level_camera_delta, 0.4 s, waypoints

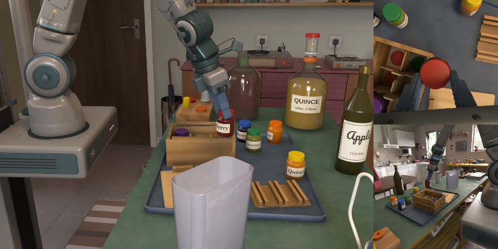R 90 286 876, 33 94 11, 33 0 -94, 39. Camera 466, 0 35 94, 100 1 0

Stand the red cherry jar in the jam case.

R500509609500455500490
